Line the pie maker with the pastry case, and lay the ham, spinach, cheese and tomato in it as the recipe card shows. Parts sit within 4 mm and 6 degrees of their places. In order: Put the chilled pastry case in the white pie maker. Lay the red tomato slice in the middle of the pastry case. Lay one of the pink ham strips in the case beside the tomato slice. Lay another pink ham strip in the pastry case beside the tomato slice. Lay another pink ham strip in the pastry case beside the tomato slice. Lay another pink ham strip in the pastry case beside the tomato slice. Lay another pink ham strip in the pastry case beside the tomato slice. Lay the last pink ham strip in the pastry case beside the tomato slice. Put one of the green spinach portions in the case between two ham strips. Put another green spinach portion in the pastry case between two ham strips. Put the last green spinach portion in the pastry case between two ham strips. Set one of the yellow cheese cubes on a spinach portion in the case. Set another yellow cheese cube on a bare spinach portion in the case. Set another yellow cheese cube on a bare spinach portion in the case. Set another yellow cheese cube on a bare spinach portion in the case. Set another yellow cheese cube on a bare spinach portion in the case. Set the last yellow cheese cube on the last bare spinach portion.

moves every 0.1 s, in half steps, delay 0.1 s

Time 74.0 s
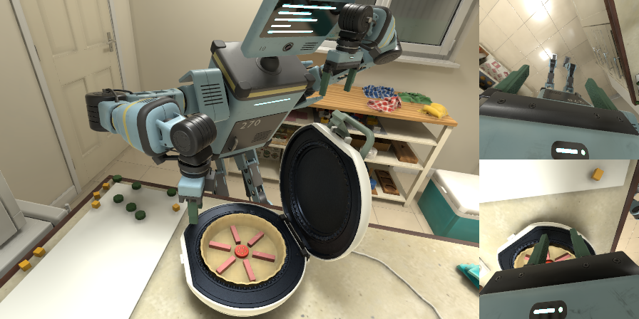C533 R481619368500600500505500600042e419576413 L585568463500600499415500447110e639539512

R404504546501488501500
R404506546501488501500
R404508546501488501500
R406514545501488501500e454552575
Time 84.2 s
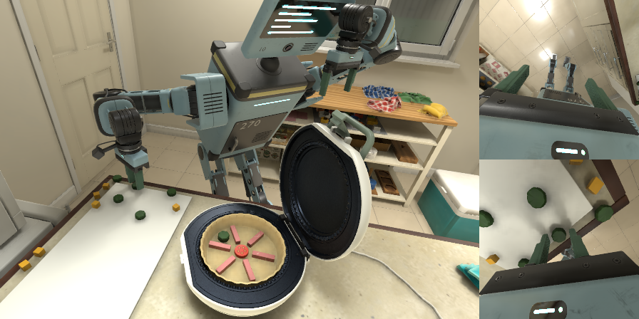C533 R429639416500600500425500566032e390600480 L585568463500600499415500447110e639539512

R501496499500500500497
R503474497
R508448494
R528432480500500500496
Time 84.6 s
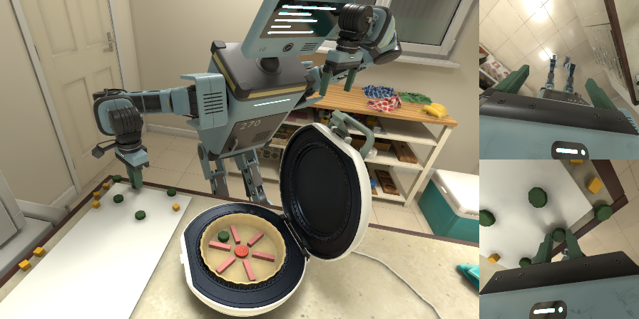C533 R429637415500600500425500566026e390599479 L585568463500600499415500447110e639539512

R549430461500500500509
R566442444500500497490e507466392
R577458436499500496500
R583470433497500497509
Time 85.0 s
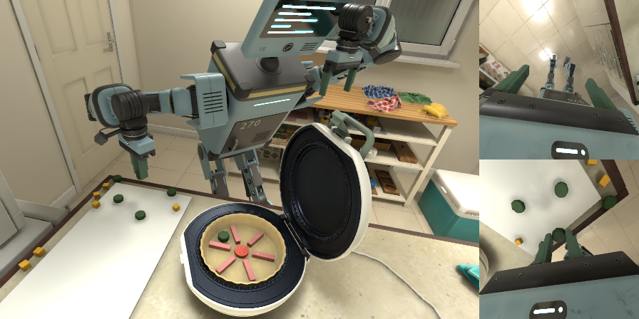C533 R439623408500600500425500566026e391595462 L585568463500600499415500447110e639538512

R584480431497500497500
R584486431497500497500
R584490431497500497500
R586494430496502496500
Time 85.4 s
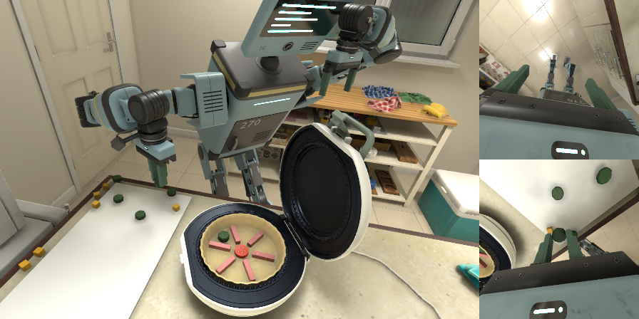C533 R457618393502600498425503566026e398589438 L585568463500600499415500447110e639538512

R586496430496502496500
R586498430496500496500
R586500430
R586500430497500497500
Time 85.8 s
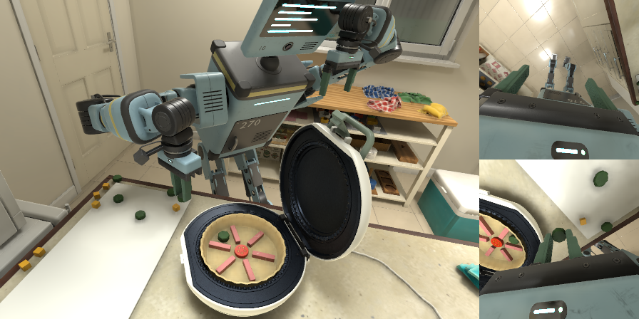C533 R475617378504600496426506567026e411583420 L585568463500600499415500447110e639538512

R586500430496500496500
R584500428
R584500428496502496500
R584500428
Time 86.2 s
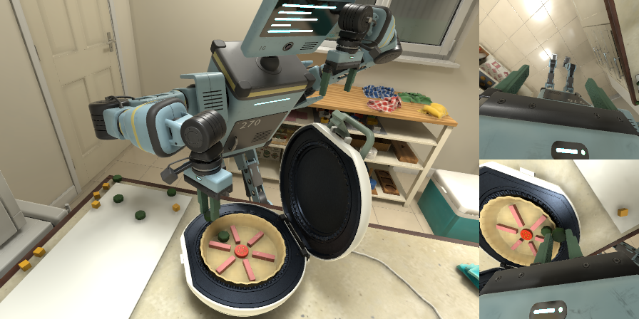C533 R494617363506600494426508567026e427578406 L585568463500600499415500447110e639538512

R583500430497500497500
R581502431497500497500e594492464
R577502436e592498472
R562500448e580496481
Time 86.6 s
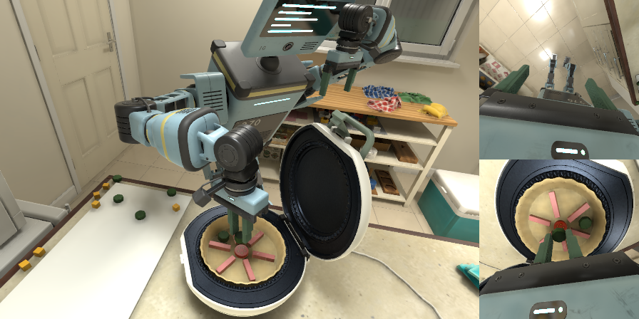C533 R512617347508599493427511567026e447574397 L585568463500600499415500447110e639538512

R542500463497500500500e559496488
R520500480
hold
R499500499
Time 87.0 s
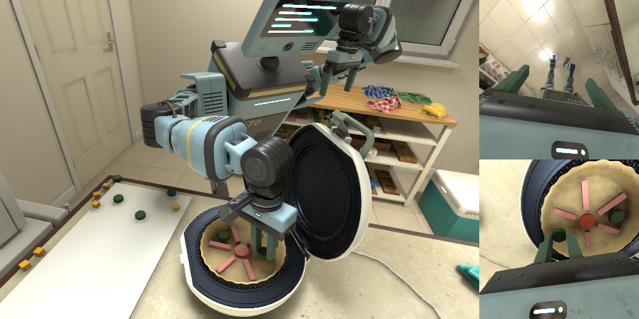C533 R523617339508599492427512567026e461574394 L585568462500600499415500447110e639538512

hold
R500504500
R499520501
R496536504
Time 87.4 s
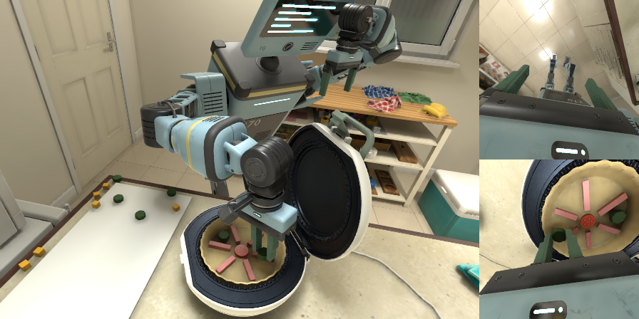C533 R522617339509599492427512567026e461574394 L585568463500600499415500447110e639538512

R497542503
R501538499
R503530497
R503520497e504496499
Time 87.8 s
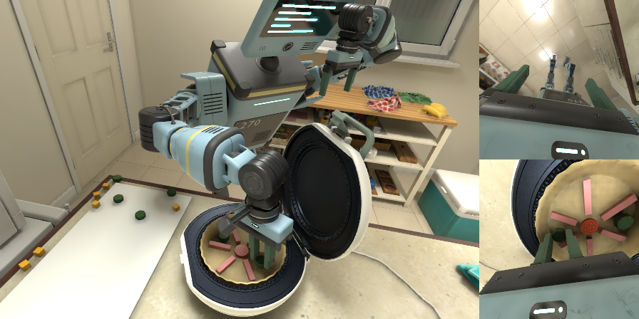C533 R522626339508599492427512567026e459577394 L585568463500600499415500447110e639538512

R501514499
R501508499
hold
hold
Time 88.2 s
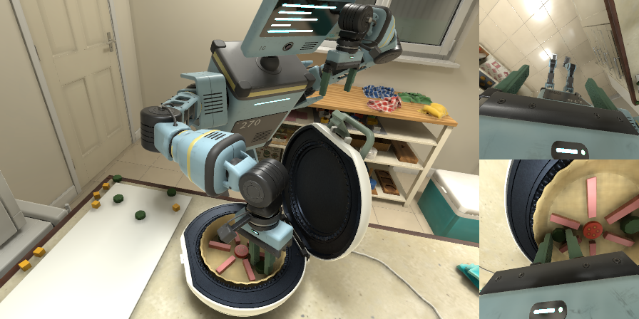C533 R522629339509599492427512567026e460577394 L585568463500600499415500447110e639538512

R500502500500500500510
R500502500500500500504
hold
R500500500
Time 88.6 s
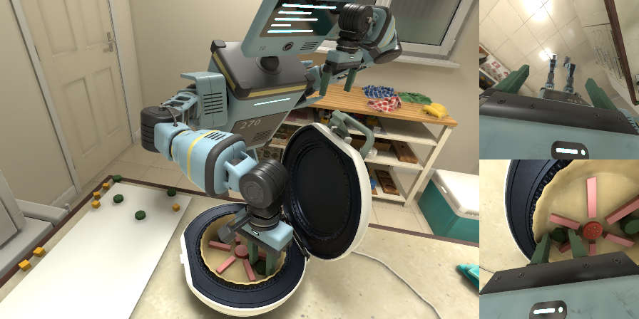C533 R522629339509599492427512567031e460577394 L585568463500600499415500447110e639538512

R500494500
R494472503
R486452509
R456454524500498500500
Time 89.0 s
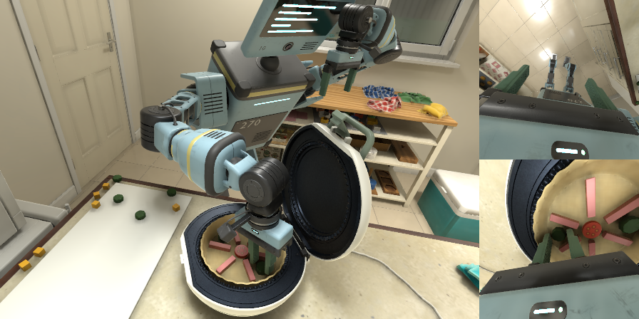C533 R522627339508599492427512567030e459576394 L585568462500600499415500447110e639538512

R427468540501494501500e417496522
R409484548501488501500e403510528
R406496550503484503500
R407500552504482504500
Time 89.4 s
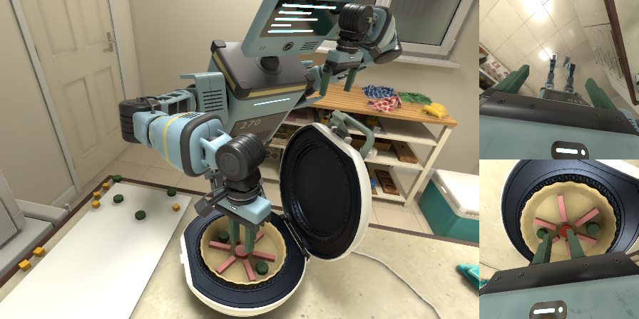C533 R509619347508599492424511564030e444574398 L585568463500600499415500447110e639538512

R406500553504478504512
R406500553504478504500
R406502553503478506500
R406502550503478506500
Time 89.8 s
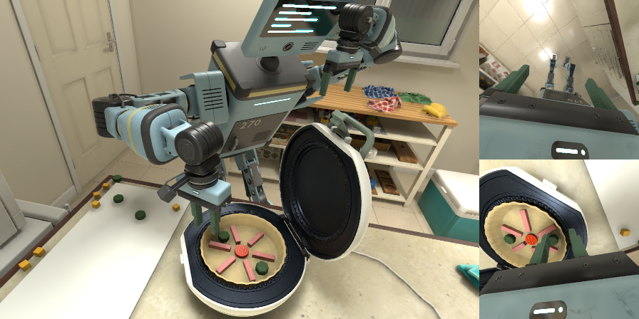C533 R488619358507600496415508552042e425577408 L585568463500600499415500447110e639538512

R406502550503480506500
R407506552503480506500
R407510552503478506500
R406514550501478504500
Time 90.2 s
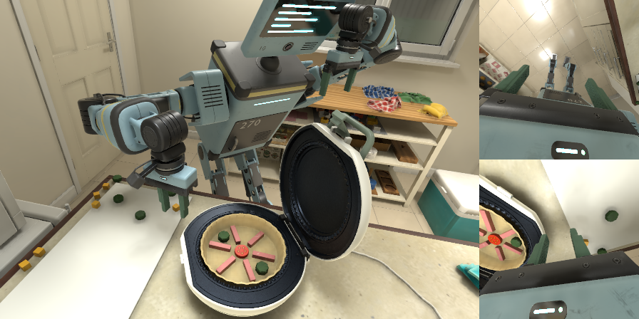C533 R468620369503600498408504538042e410583420 L585568463500600499415500447110e639538512

R409520550501480504500
R416532546501484504500e455534571
R428542539501488504500e465524567
R451546525501492504500
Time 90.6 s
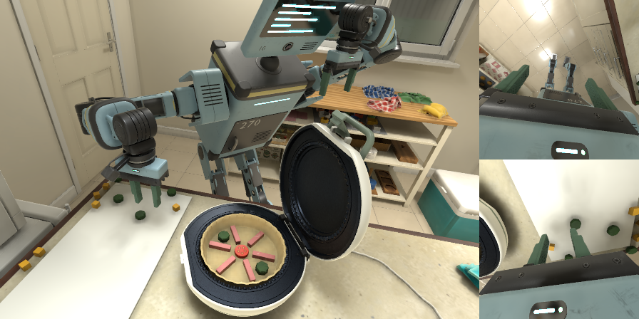C533 R449625380501600499403501524042e399591436 L585568463500600499415500447110e639538512

R476540513501496501500
R490524504
hold
R500502500
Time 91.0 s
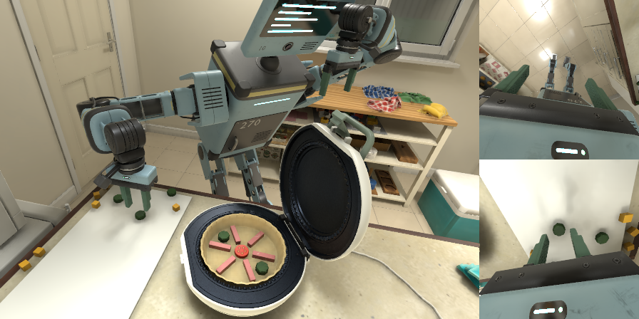C533 R441633384500600500402500520042e396594444 L585568462500600499415500447110e639538512

hold
R501502499
R503514500
R503528503
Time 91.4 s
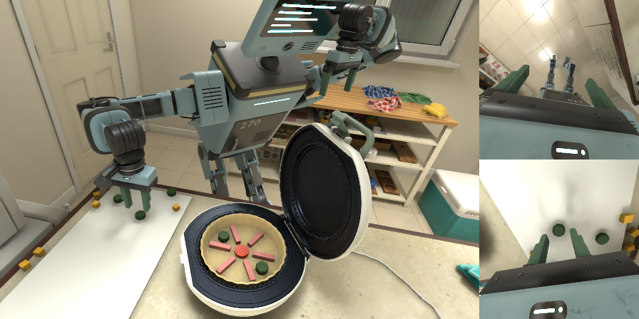C533 R442633384500600500402500520042e396594443 L585568463500600499415500447110e639538512

R501530501
R500524500
R500514500
R500508500
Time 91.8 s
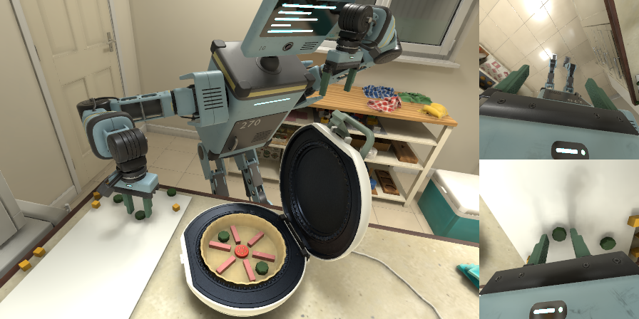C533 R442639384500600500402500520042e396595444 L585568463500600499415500447110e639538512

hold
hold
R500500500500500500483
hold
hold
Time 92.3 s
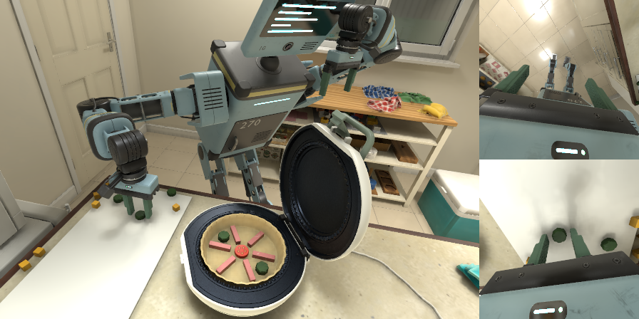C533 R442640384500600500402500520041e396595444 L585568463500600499415500447110e639538512

hold
R500496500
R501474499
R508450494
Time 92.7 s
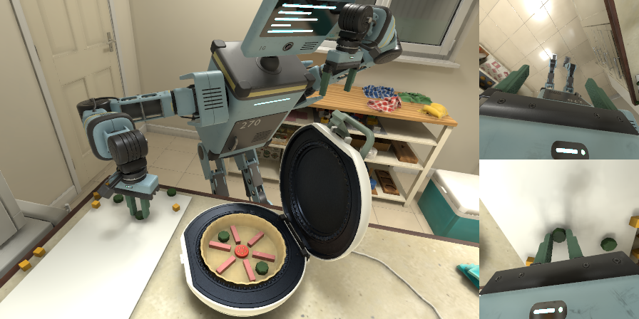C533 R442639384500600500402500520027e396595444 L585568463500600499415500447110e639538512

R527434484500494500500
R545428468500488503500
R563440456501482504500
R576456448501478507500
